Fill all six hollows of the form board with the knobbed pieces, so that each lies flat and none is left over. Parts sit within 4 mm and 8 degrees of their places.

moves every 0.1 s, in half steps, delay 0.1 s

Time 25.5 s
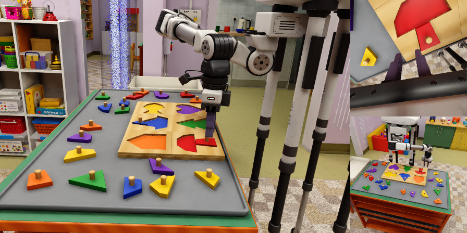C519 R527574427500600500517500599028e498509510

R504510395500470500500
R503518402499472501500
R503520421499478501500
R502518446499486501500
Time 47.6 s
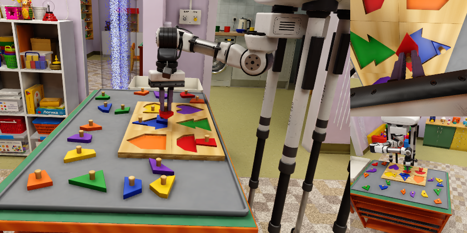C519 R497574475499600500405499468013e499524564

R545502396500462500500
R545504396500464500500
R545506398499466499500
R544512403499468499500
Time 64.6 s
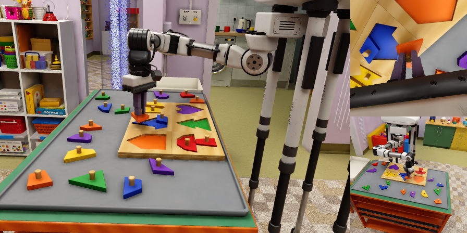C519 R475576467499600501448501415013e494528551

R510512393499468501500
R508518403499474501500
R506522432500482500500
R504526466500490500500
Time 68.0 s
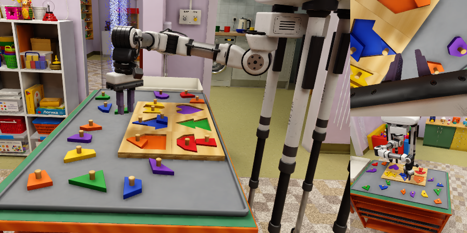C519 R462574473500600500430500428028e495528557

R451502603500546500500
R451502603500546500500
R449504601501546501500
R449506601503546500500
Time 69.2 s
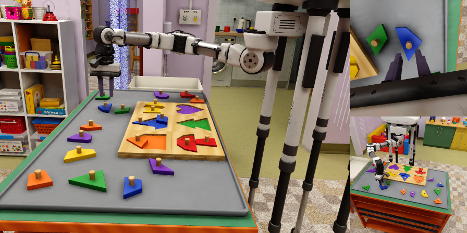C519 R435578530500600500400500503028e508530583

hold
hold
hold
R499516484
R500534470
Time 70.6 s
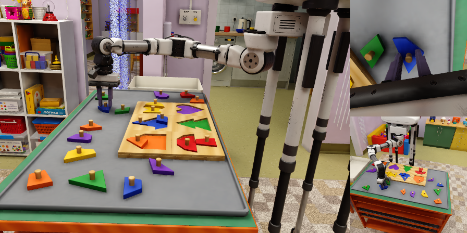C519 R434587526500600500400500504022e506535581

hold
hold
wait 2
R501472499
R509446495
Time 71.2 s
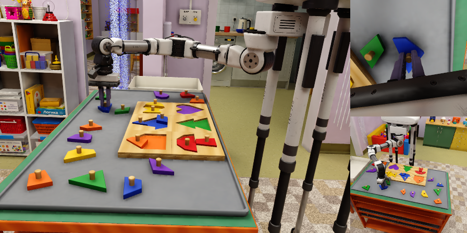C519 R435587526500600500400500504013e506534581

R528436477500502500500
R551444458
R569460442500502500500
R578474434500502500500
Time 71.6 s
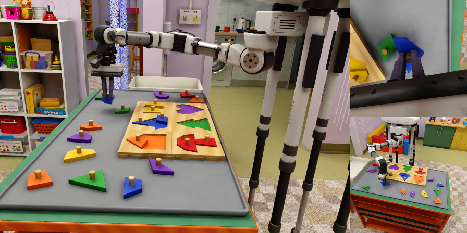C519 R442575520500600500400500505013e507528582

R582488430500504500500
R584494428
R584498428499502499500
R585500430499502499500
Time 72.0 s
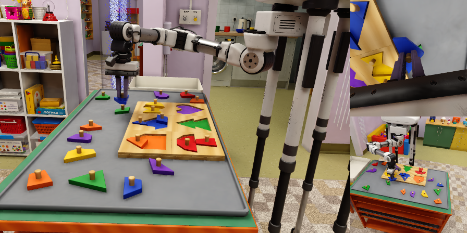C519 R459572505499600501400499507013e507526580

R583504431
R581508431500502500500
R573520438e481510468
R560530450500502497500
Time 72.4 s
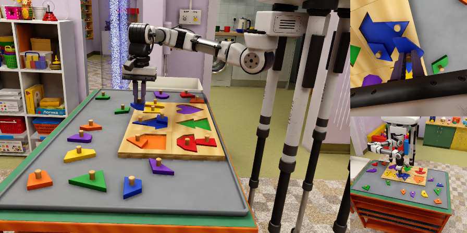C519 R476573490498600501400498508013e503525575

R537534469
R515530486
R503520497
hold
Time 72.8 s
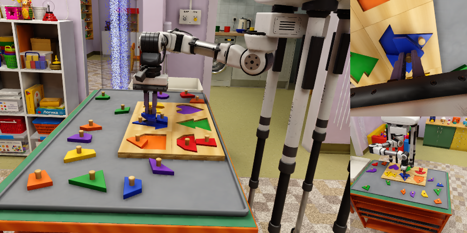C519 R482580485500600501400500509013e502528572

hold
hold
R499502501
R499504501500502500500
R500506500
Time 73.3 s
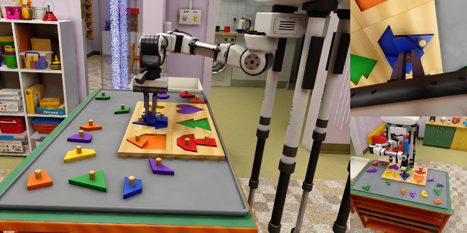C519 R482581485500600501400500509013e502529573

R500506500
R501508499
R501510499
R501512499
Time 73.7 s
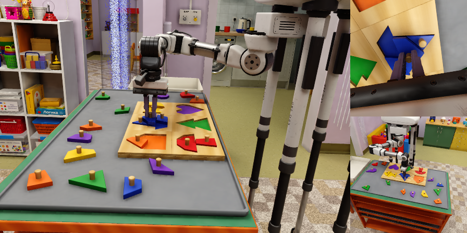C519 R482582485500600501400500510013e502529573

R500512500
R500510500
R497508500499502501500
hold
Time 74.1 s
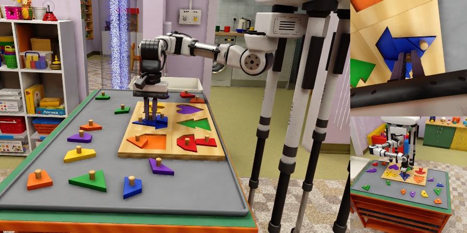C519 R482585485499600500401499510013e502531573

R500502500
hold
hold
R500502500501500499515
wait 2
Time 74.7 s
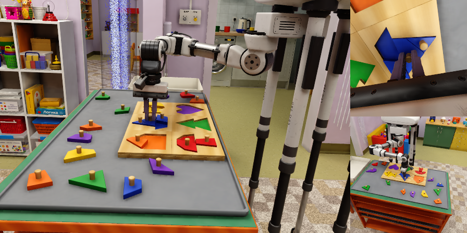C519 R482585485500600501401499511014e502531572

R500500500
hold
hold
R497488503
R494468508500502500500
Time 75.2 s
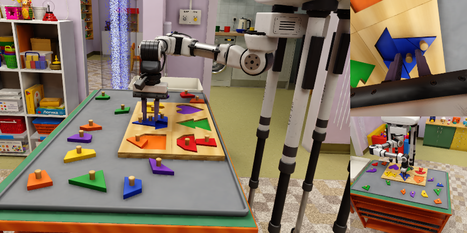C519 R482585485500600501401500511028e502530573

R482458528499506501500
R462466554500510500500
R447478576500512500500
R441488584500514500500
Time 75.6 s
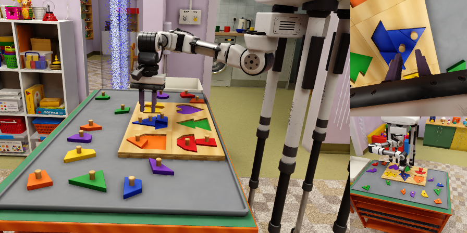C519 R476577493500600500401499516028e506527579

R440492585500516500500
R440496585500516500500
R440498585501516501500
R440498588501516501500
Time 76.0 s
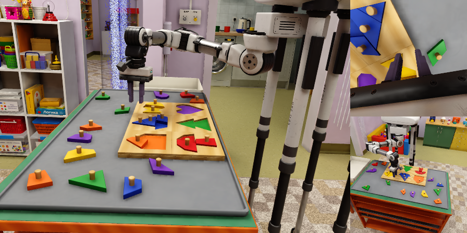C519 R464576511500600500404500527028e512527588

R440498588501516501500
R440500588500516500500e516510520
R440502585500516500500
R440504585500516500500
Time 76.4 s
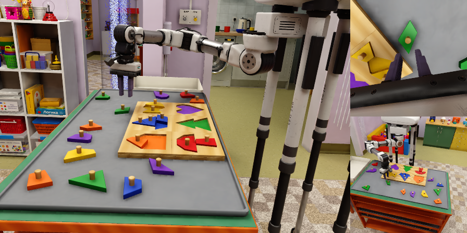C519 R452575530500600500407500538028e516529593

R440504585501516501500
R440502585501514501500
R440502585501514501500
R440504585500514500500
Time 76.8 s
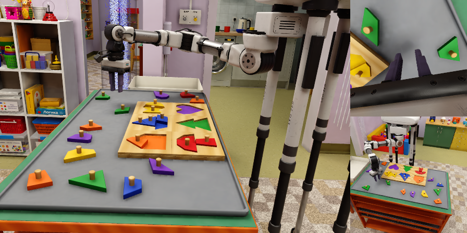C519 R440576548500600500412500548028e517529593

R443506583500514500500
R449510574501512501500
R458508558501508501500
R472506537501504501500
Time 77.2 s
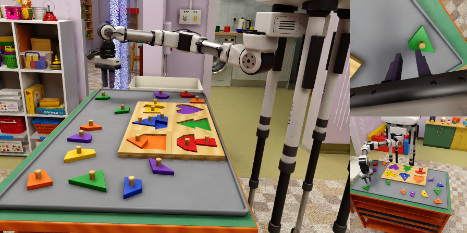C519 R429578564500600500417500556028e514529591

R485504519501502501500
hold
hold
hold
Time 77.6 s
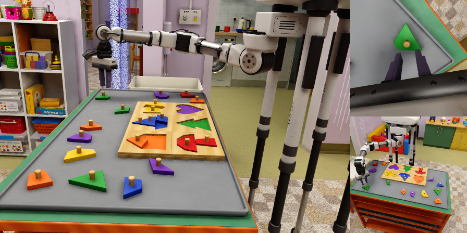C519 R426578568500600500418500557028e513529590

R491516487
R483534475
R487544477
R495540491
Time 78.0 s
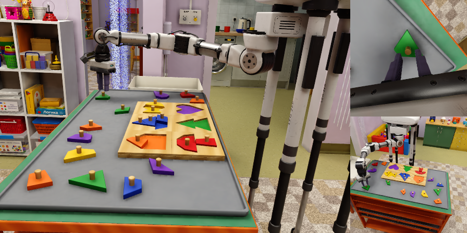C519 R424584565500600501418499557028e511532587

R499524499
R500510500
hold
R500500500500500500472
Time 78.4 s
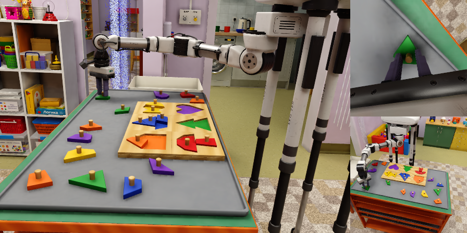C519 R424587564500600500418499557028e511534587

hold
hold
hold
hold
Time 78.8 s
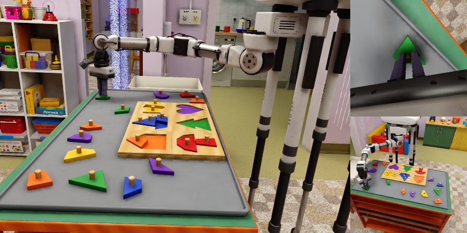C519 R423587564500600500418499557013e511534587

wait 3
R507476496500490500500
R517454489500478500500
R541450471500460500500
R563462450499442499500
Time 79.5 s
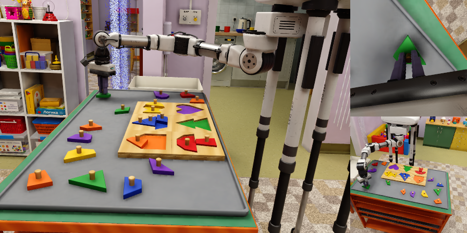C519 R426581563499600501412499548013e513530590

R576474441499432499500
R582482438500430497500
R582490438500430497500e527504527
R579494438499428499500e523508522
